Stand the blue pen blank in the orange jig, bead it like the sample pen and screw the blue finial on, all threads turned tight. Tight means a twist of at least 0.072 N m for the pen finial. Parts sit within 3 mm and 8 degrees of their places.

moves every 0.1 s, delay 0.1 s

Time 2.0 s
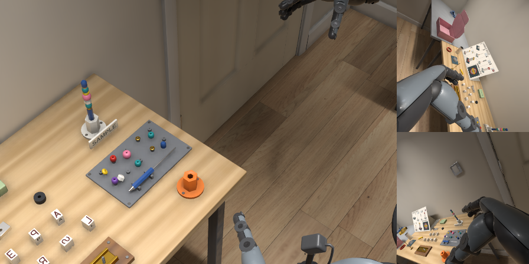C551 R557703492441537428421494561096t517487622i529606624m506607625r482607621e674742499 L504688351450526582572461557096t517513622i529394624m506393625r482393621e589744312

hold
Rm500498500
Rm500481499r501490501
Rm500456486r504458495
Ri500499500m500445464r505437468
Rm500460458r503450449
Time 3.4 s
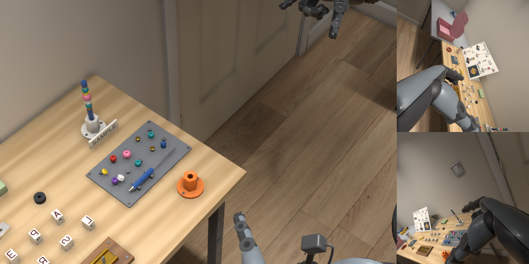C551 R557703492441537428421494561071t517487622i529605624m506544575r487540567e673742499 L504688352450526582572461557096t517513622i529394624m506393625r482393621e589744312

R497485488496495506500e497498502
R497481485494494508500e495498502
R496478483492493509500e495498503
R496474483490493510500e494497503
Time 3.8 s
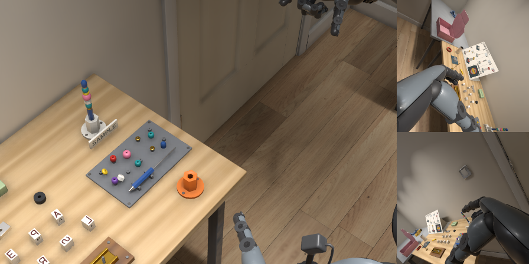C551 R556695486444525421417490555071t517487622i529605624m506544575r487540567e672741500 L504689352450526582572461557096t517513622i529394624m506393625r482393621e589744312

R496470483488493511500e493497503
R497468485486493512500e492497503
R496466488483494512500e491497504
R495465493480495511500e490496504
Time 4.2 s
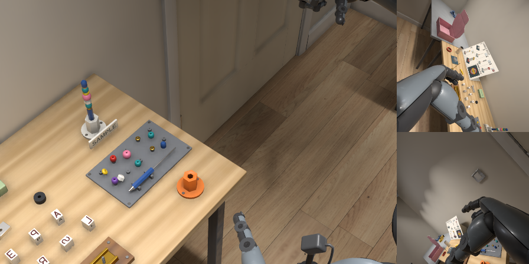C551 R555681478451501413414486549071t517487622i529605624m506544575r487540567e669740502 L504689352450526582572461557096t517513622i529394624m506393625r482393621e589744312

R493465498477495509500e489495504
R491467505475497508500e488496503
R488470512471499506500e487497502
R483474519468500503500e486498501
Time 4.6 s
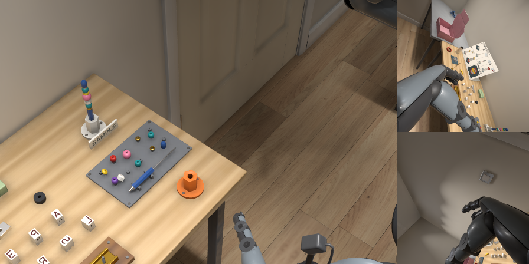C551 R552667478457470415413489547071t517487622i529605624m506544575r487540567e664737504 L504688351450526582572461557096t517513622i529394624m506393625r482393621e588744312

R478481525464501499500e484498500
R473491531461502494500
R468503534459502490500
R464516535457502486500e481501496
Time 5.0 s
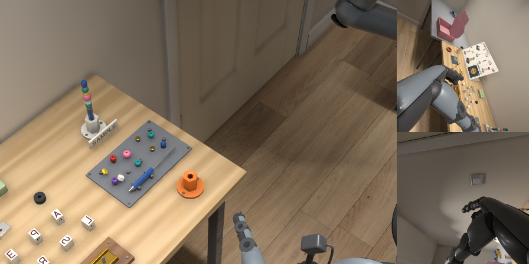C551 R543657489456433440413515547071t517487622i529605624m506544575r487540567e658736504 L504689351450526582572461557096t517513622i529394624m506393625r482393621e588744312

R460530533455501481500e480501495
R456545528456500477500e480498496
R457556524457500474500e480495498
R461564521458500472500e481493499
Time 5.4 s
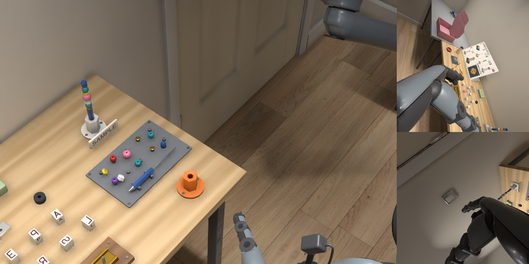C551 R523672506433426494426565519071t517487622i529605624m506544575r487540567e650736503 L504688351450526582572461557096t517513622i529394624m506393625r482393621e589744312

R466570518460500470500e482490501
R473571517462500470500e483486504
R482569515464501470500e485484506
R490563513465502471500e486482506
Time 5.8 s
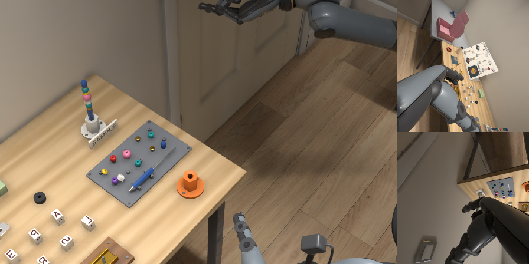C551 R509703515409467526460587472071t517487622i529605624m506544575r487540567e642733503 L504689351450526582572461557096t517513622i529394624m506393625r482393621e589744312

R497556510466502473500e488480506
R503549507467502475500e489479507
R509540502469502476500e490480506
R512531497470501478500e491480506
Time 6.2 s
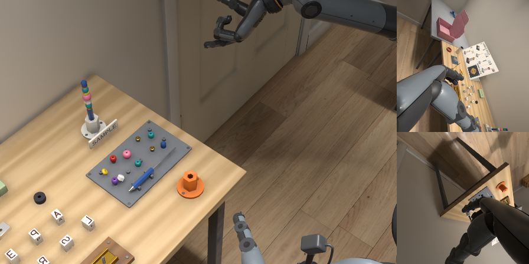C551 R508728519407518533490573432071t517487622i529605624m506544575r487540567e637725505 L504689352450526582572461557096t517513622i529394624m506393625r482393621e589744312

R513521492471500480500e490480505
R514513489472500481500e490481503
R515505487474499483500e491482503
R514499487476498486500e493484502
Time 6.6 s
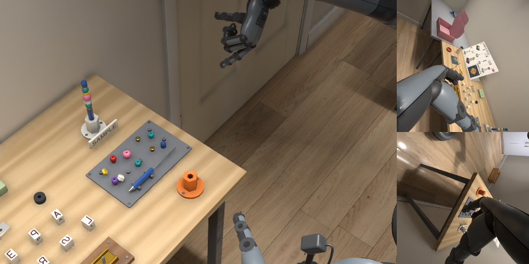C551 R513737516417551520505543410071t517487622i529605624m506544575r487540567e634717507 L504688352450526582572461557096t517513622i529394624m506393625r482393621e589744312

R513495487478498488500e493485502
R512491487480498489500e494486501
R512488488482497491500e495488501
R510486489484497493500e495489501
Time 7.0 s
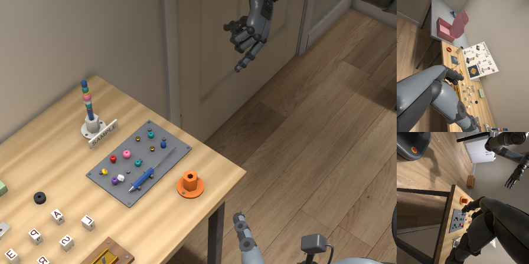C551 R520736508429570495513507401071t517487622i529605624m506544575r487540567e631711508 L504688352450526582572461557096t517513622i529394624m506393625r482393621e589744312

R509486491486497494500e496491500
R507487492488498495500e496490501
R506489493490498496500
R505491495493498497500
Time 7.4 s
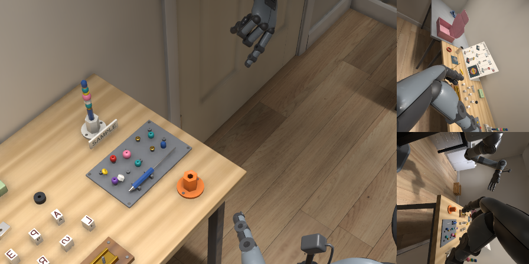C551 R524730504435573479516486402071t517487622i529605624m506544575r487540567e630707509 L504688352450526582572461557096t517513622i529394624m506393625r482393621e588744312

R503494497495498498500
R501497498497499499500
R500499500
hold
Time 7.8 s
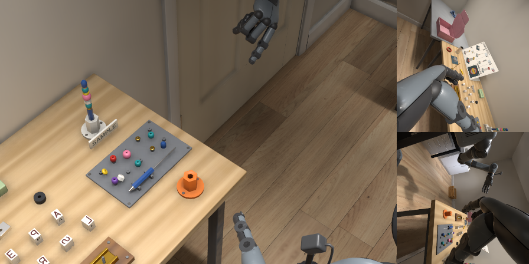C551 R525728502438573473518479404071t517487622i529605624m506544575r487540567e629706508 L504689352450526582572461557096t517513622i529394624m506393625r482393621e588744312

hold
hold
B501500504
B503500515
R500500500 B507500531
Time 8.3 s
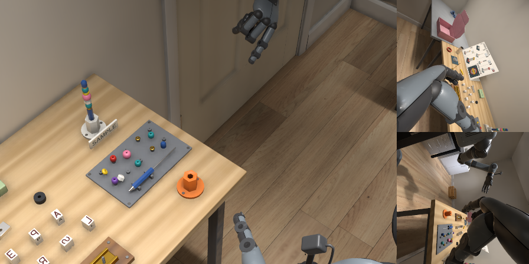C551 R525728502438573472518479404071t517487622i529605624m506544575r487540567e628706508 L504688351449526582572461557096t517513622i529394624m506393625r482393621e589744312

R499500499 L500500499 B510500546
R498500498 B513501558
B515501566
R499500499 L500500499 B517501572
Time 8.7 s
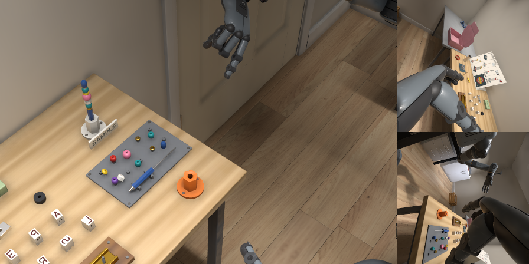C551 R507728488442573464532479408071t517487622i529605624m506544575r487540567e612706509 L508688335438526574563461567096t517513622i529394624m506393625r482393621e596744310

L500500499 B517501574
B517501574
B516501570
B515501563
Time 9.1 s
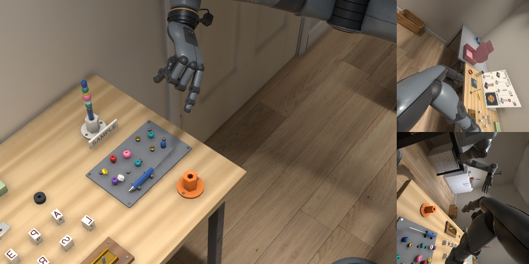C551 R484728462452573452551479417071t517487622i529605624m506544575r487540567e582706505 L518688313424526559547461579096t517513622i529394624m506393625r482393621e609744307

B513501554
B510500541
L500500501 B506500526
R501499502 B503500511
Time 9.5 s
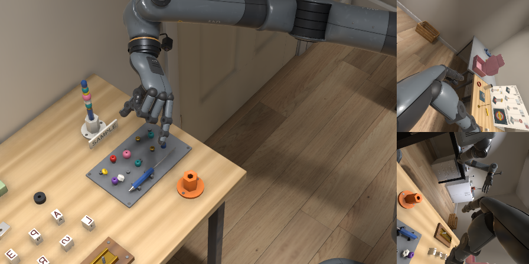C551 R472728442459573446562479424071t517487622i529605624m506544575r487540567e560706498 L527689300416526548536460585096t517513622i529394623m506393625r482393621e620744307

R502499503 L500499502
hold
hold
R500500499
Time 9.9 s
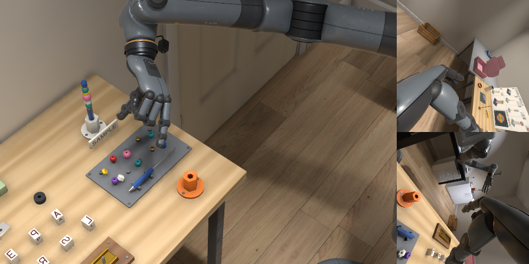C551 R471728440460573445564479426071t517487622i529605624m506544575r487540567e557706497 L528688299415526546534461585096t517513622i529394623m506393625r482393621e621744307

hold
hold
hold
R500509500t500505501i499490501
R500517500t500510502i499485502
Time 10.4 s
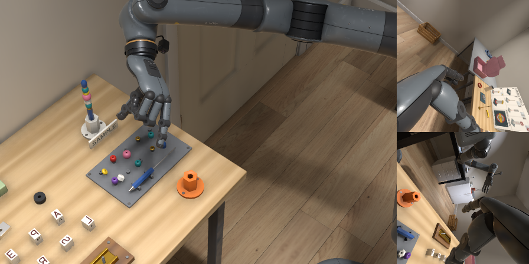C551 R471728440460573445564479426071t517487622i529605624m506544575r487540567e557706497 L528688299415526546534461585096t517513622i529394623m506393625r482393621e621744307

R500522499t500511501i499485501
R499522499t500512500i499487500
R499522499t500511500i499489500
R500522499t500512500i499489500
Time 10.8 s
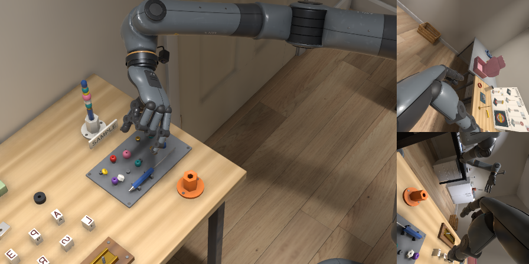C551 R471736440460573445564479426049t517500624i527587625m506544575r487540567e558710496 L528688299415526546534461585096t517513622i529394623m506393625r482393621e621744307

R500522500t500513500i499488500
R500522500t500511500i499488500
R500522499t500509500i499489500
R500522499500500501500t500508500i500494500
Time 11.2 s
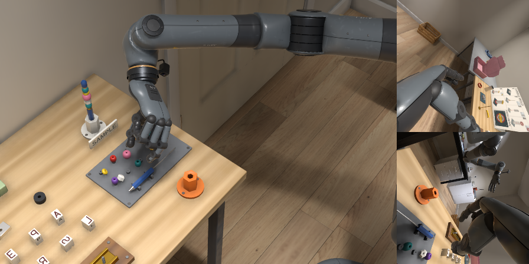C551 R471746440460573445564479426027t517515624i526572625m506544575r487540567e558714495 L528688299415526546534461585096t517513622i529394623m506393625r482393621e621744307

R499522500t500509500i500497500e500504497
R499522500t500501500i500496499
R499521500t501511498i499486496m500499498r500501498
R500520499t500503500i500501500m500499500r500501500
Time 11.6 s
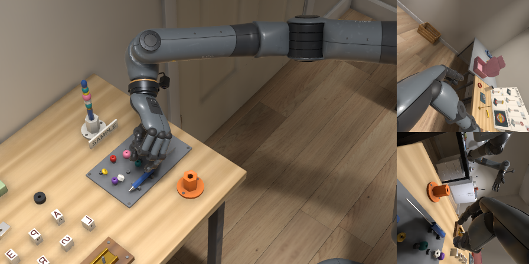C551 R470755440459573445564480426015t517523624i525565625m506544575r487540567e558716493 L528688299415526546534461585096t517513622i529394623m506393625r482393621e621743307

R500511500t500506499i500498499
R501504500t499499501i501507502m500500501r500500501
hold
R500500500
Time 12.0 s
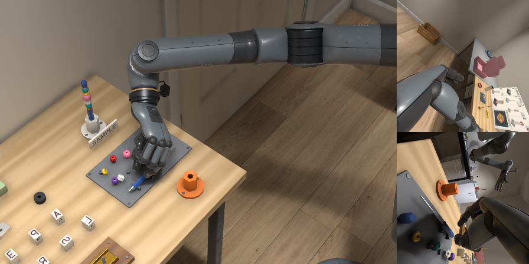C551 R470761439459573445564480426007t517529623i525561624m506543574r487541566e558718491 L528688299415526546534461585096t517513622i529394623m506393625r482393621e621744307

hold
hold
R500506501
R501513502
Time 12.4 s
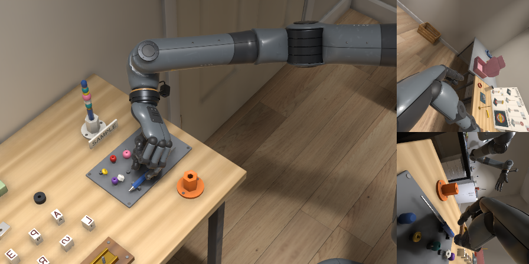C551 R470761439459573445564480426010t517527624i525565625m506543575r487541566e558718491 L528688299415526546534461585096t517513622i529394623m506393625r482393621e621744307

R501517502
R500516502
R500509501
hold
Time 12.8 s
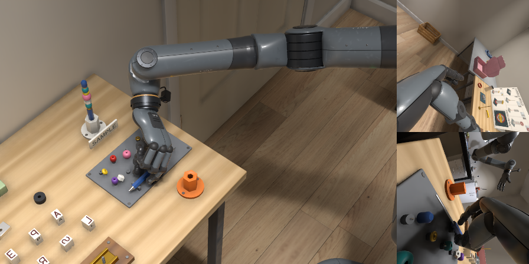C551 R471767440459573445564480426010t517527624i525565625m506543575r487541566e558719489 L528688299415526546534461585096t517513622i529394623m506393625r482393621e621744307

hold
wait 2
Rt500507500i499494500
hold
Rt500506500i499494500
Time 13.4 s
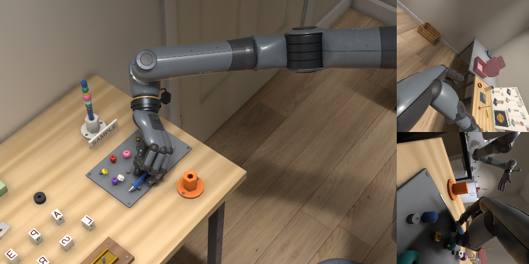C551 R471768440459573445564480426008t517529624i525564625m506543575r487541566e558720489 L528688299415526546534461585096t517513622i529394623m506393625r482393621e621744307

Rt500506500i499494500
Rt500502499i500497499
Rt501508497i499492496m500500499r500500499
Rt502514494i499485493m500500497r500500497
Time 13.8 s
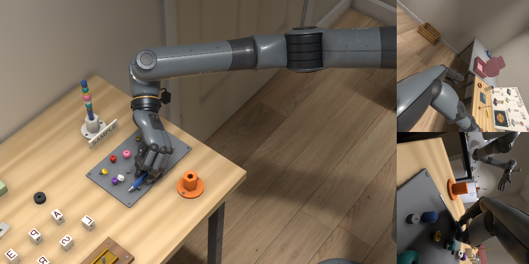C551 R471768440459573445564480426001t516534624i524559626m506543575r487541566e558720489 L528688299415526546534461585096t517513622i529394623m506393625r482393621e621744307

Rt503519493i499482492
Rm500500497r500500497
Rt504517494m500500497r500500497
R500495500m500500497
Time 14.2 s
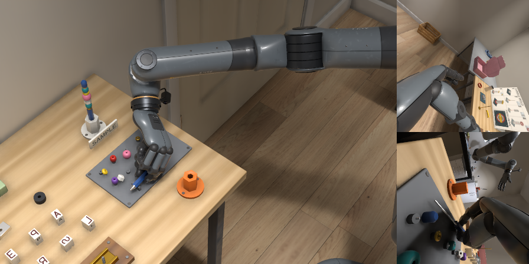C551 R471768440459573445564480426000t515536623i524556624m506544571r487541563e558720489 L528688299415526546534461585096t517513622i529394623m506393625r482393621e621744307

R500485500m500500497r500500497
R501478500500502497500
R503477499500506491500m500500497r500501497
R503479499501509487500e503491512
